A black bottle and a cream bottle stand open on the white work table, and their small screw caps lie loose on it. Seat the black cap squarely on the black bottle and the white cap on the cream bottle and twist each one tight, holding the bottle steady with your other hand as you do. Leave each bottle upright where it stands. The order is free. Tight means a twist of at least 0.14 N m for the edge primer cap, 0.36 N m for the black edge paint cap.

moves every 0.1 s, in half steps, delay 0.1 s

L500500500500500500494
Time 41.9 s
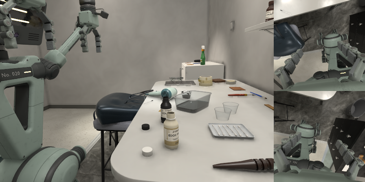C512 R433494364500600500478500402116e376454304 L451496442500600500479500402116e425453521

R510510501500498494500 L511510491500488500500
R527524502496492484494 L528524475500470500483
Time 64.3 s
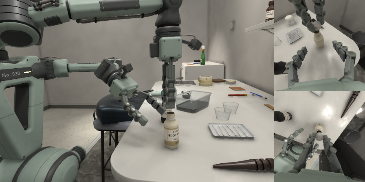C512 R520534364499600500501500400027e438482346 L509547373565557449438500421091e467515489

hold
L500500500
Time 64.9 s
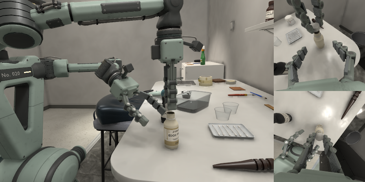C512 R521534364500600500501500400027e438482345 L511548372564557449438499421091e468515488

L534532471
L536534469500502500468
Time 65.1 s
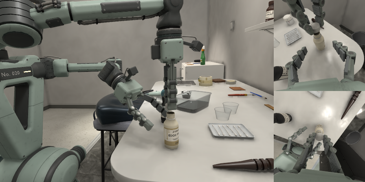C512 R521534364500600500501500400027e438482345 L514552369564558450438500421089e468516485

L535528473
L527524481500500500477
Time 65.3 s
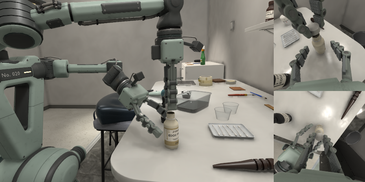C512 R521534364500600500501500400027e438482345 L519555366564558449438500422066e468518481

L517516486
L508510494
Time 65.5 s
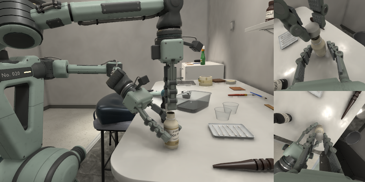C512 R521534364500600500501500400027e438482345 L521557364564558449438500422056e469519479

hold
hold
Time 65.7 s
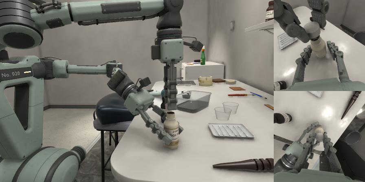C512 R521534364500600500501500400027e438482345 L521558364564558449438500422056e469520479

hold
L500500500500500500460
L501500498500500500460
L501500498500500500460
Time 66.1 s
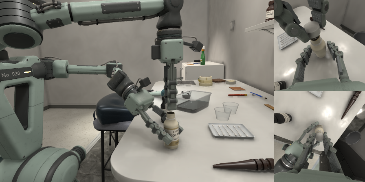C512 R521534364500600500501500400027e438482345 L521558364564558449438500422056e469520479

hold
L499500502500500500460
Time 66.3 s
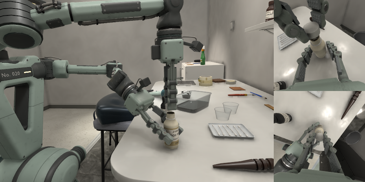C512 R521534364500600500501500400027e438482345 L521558364564558449438500422041e469520479

L500500500500500500460
hold
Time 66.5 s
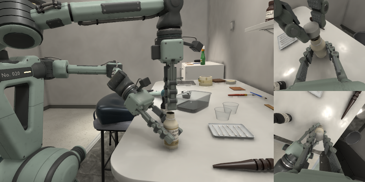C512 R521534364500600500501500400027e438482345 L521558364564558449438500422040e469520479

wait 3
R500502500
R500506500
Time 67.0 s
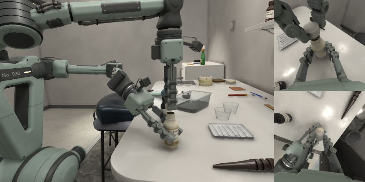C512 R521534364500600500501500400027e438482345 L521558364564558449438500422040e469520479

R500508500
R500508500
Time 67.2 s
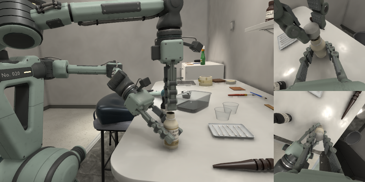C512 R521535364500600500501500400027e438482345 L521558364564558449438500422040e469520479

R500508500
R500510500
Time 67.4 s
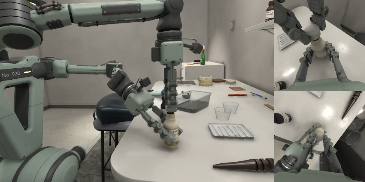C512 R521536364500600500501500400027e438483345 L521558364564558449438500422040e469520479

R500510500
R500510500
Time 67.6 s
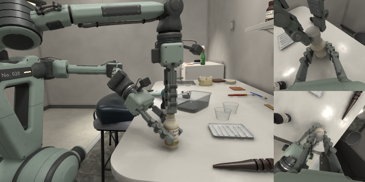C512 R521537364500600500501500400027e438483344 L521558364564558449438500422040e469520479

R498510499
R500510500
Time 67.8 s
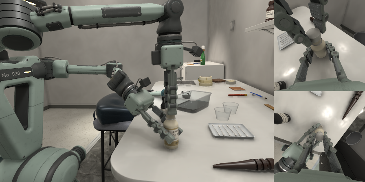C512 R521538364500600500501500400027e438483344 L521558364564558449438500422040e469520479

R500510500
R499512502
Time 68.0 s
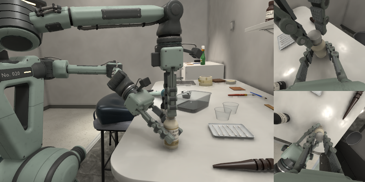C512 R521539364500600500501500400027e438484343 L521558364564558449438500422040e469520479

R500514500
R502500501
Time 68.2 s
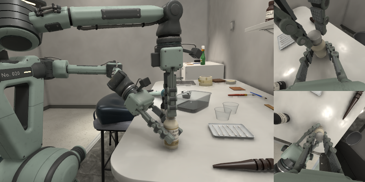C512 R520539364500600500501500400027e438484343 L521558364564558449438500422040e469520479

hold
hold
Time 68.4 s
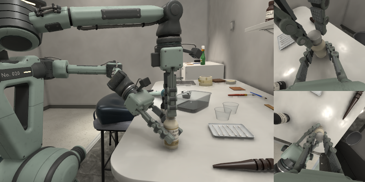C512 R521539364500600500501500400027e438484344 L521558364564558449438500422040e469520479

hold
hold
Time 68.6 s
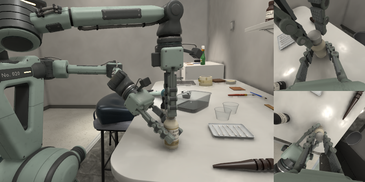C512 R521539364500600500501500400027e438484344 L521558364564558449438500422040e469520479

hold
R500502500500522500500
R499504502500560500500
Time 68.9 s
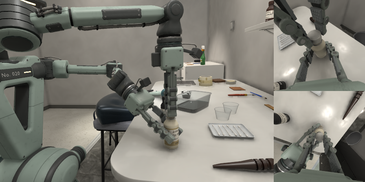C512 R521539364500600500494500400027e438484344 L521558364564558449438500422040e469520479

R500506500500584500500
R500506500500592500500
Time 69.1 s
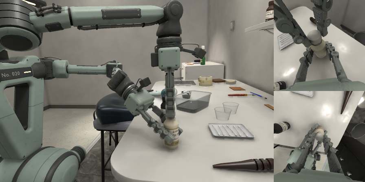C512 R521539364500600500471500404027e438483344 L521558364564558449438500422040e469520479

R500506500500592500500
R500506500499592502500
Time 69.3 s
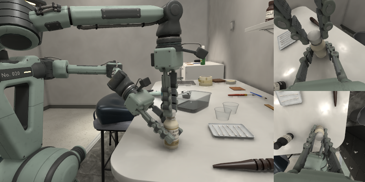C512 R521539364500600500433500426027e438483344 L521558364564558449438500422040e469520479

R500504500499594502500
R500504500500594500500
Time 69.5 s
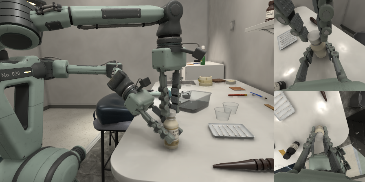C512 R521539364500600500411500455027e438483344 L521558364564558449438500422040e469520479

R500504500500592500500
R500504500500592500500
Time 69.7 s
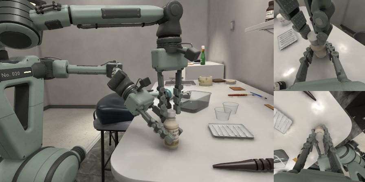C512 R521539364500600500402500480027e438482344 L521558364564558449438500422040e469520479

R500506500500594500500
R500504500500594500500
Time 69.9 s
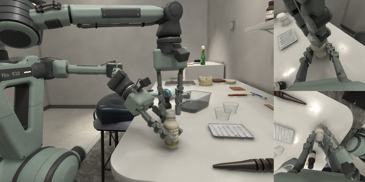C512 R521539364500600500403500524027e438481345 L521558364564558449438500422040e469520479

R500506500500594500500
R500506500500592500500
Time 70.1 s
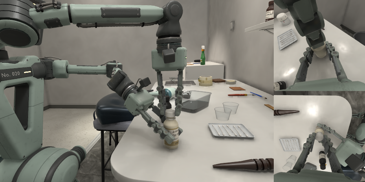C512 R521539364501600500418501557027e437481345 L521558364564558449438500422040e469520479

R500504500500592500500
R500504500502594501500
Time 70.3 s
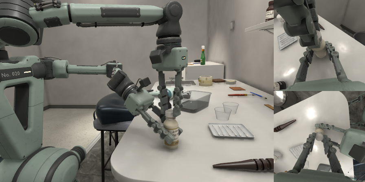C512 R521539364501600500443501582027e437480345 L521558364564558449438500422040e469520479

R500504500502594501500
R500504500500592500500
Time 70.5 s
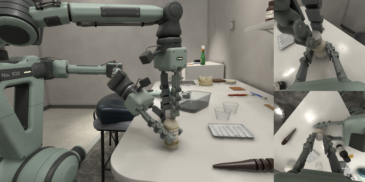C512 R521539364500600500475500597027e437480346 L521558364564558449438500422040e469520479

R500504500500592500500
R500504500500594500500
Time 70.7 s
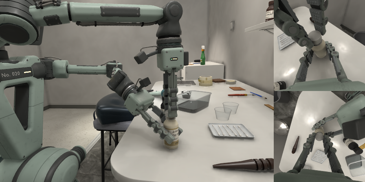C512 R521539364501600500510500599027e437479346 L521558364564558449438500422040e469520479

R500504500500594500500
R500506500499594502500
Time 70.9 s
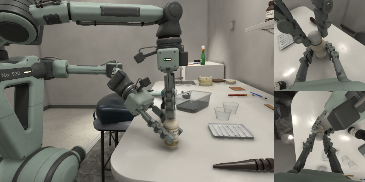C512 R521539364501600500545500589027e437479346 L521558364564558449438500422040e469520479

R500506500500594500500
R500504500500592500500
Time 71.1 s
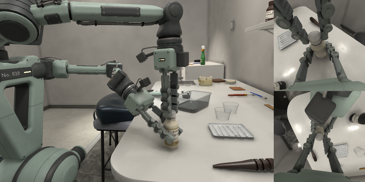C512 R521539364500600500574500568027e437478347 L521558364564558449438500422040e469520479

R500506500500592500500
R500504500500594500500
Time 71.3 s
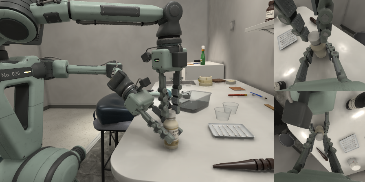C512 R521539364500600500593500538027e437478348 L521558364564558449438500422040e469520479

R500504500500594500500
R500506500500594500500
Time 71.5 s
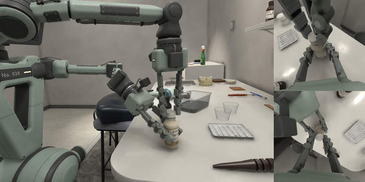C512 R521539364500600500600500502027e437477348 L521558364564558449438500422040e469520479

R500506500500592500500
R500504500499592502500
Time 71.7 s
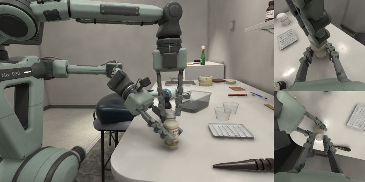C512 R521540364500600500597500476027e437477348 L521558364564558449438500422040e469520479

R500504500499592502500
R500504500500594500500
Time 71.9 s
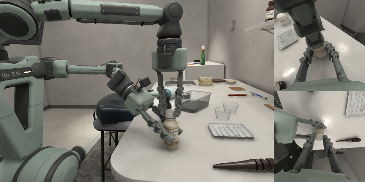C512 R521540364500600500577500437027e437476350 L521558364564558449438500422040e469520479

R500504500500580500500
R500504500500540500500
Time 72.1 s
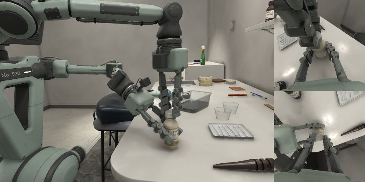C512 R521540364500600500558500419027e437476350 L521558364564558449438500422040e469520479

R500504500500512500500
hold
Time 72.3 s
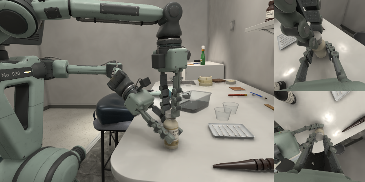C512 R521540364500600500549500413027e436475350 L521558364564558449438500422040e469520479

hold
R500504500500498500510
R500504500500498500509
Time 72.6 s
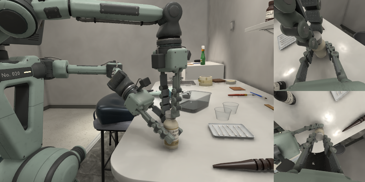C512 R521540364500600500549500413027e436475350 L521558364564558449438500422040e469520479

hold
hold
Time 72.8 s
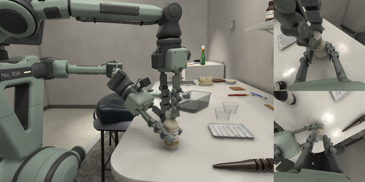C512 R521540364500600500549500413035e437476350 L521558364564558449438500422040e469520479

hold
hold
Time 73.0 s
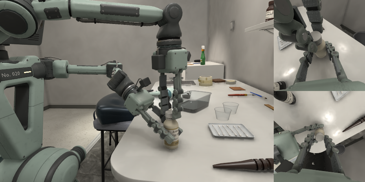C512 R521540364500600500549500413036e436476350 L521558364564558449438500422040e469520479

R500500500500486500500
R500500500500448500500e508522480
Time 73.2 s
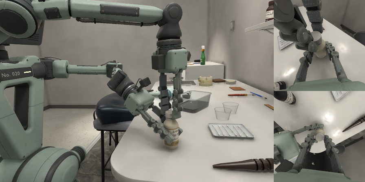C512 R521540364500600500553500415036e437476350 L521558364564558449438500422040e469520479

R500500500500428500500e509530471
R501500498500442500500
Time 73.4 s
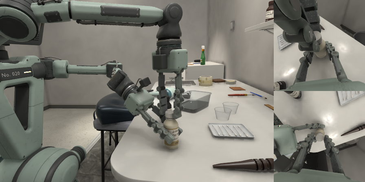C512 R521540364500600500575500433036e437479347 L521558364564558449438500422040e469520479

R500500500500466500500
R500500500500486500500
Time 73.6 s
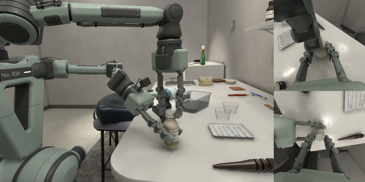C512 R521540364500600500583500445036e437480346 L521558364564558449438500422040e469520479

R500500500
hold
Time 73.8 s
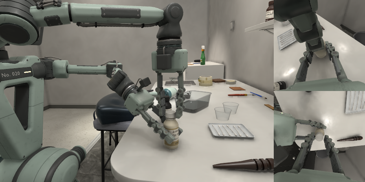C512 R521540364500600500584500446036e437480346 L521558364564558449438500422040e469520479

R499500502500500500464
hold
R500500500
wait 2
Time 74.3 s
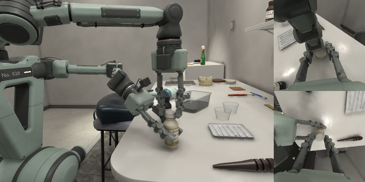C512 R521540364500600500584500446035e437480346 L521558364564558449438500422040e469520479

hold
hold
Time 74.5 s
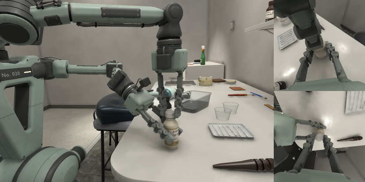C512 R521540364500600500584500446028e437480346 L521558364564558449438500422040e469520479

hold
R500500500500514500500
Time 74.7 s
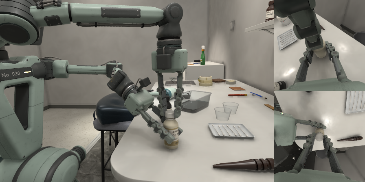C512 R521540364500600500584500446027e437480346 L521558364564558449438500422040e469520479

R500500500500548500500
R500500500500566500500
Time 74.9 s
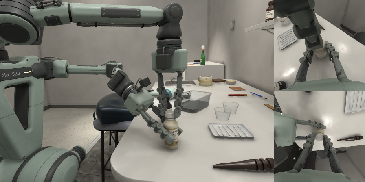C512 R521540364500600500579500438027e437479346 L521558364564558449438500422040e469520479

R500500500500554500500
R500500500500536500500
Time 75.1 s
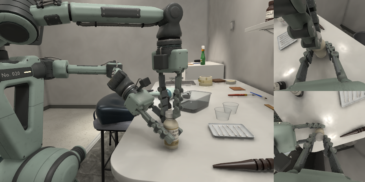C512 R521540364500600500565500424027e437479346 L521558364564558449437500422040e469520479

R500500500500526500500
R500500500500518500500
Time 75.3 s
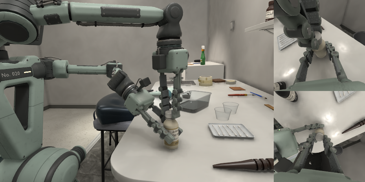C512 R521540364500600500552500414027e437479347 L521558364563558449437500422040e469520479

hold
R500500500500504500500
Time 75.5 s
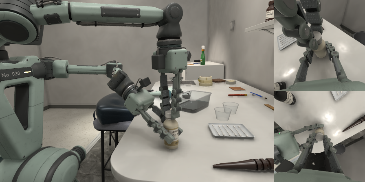C512 R521540364500600500547500412027e437479347 L521558364563558449437500422040e469520479

hold
hold
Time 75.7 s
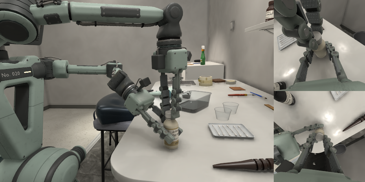C512 R521540364500600500547500412027e437479347 L521558364563558449437500422040e469520479

R500500500500502500519 L500502500500498500520
hold
hold
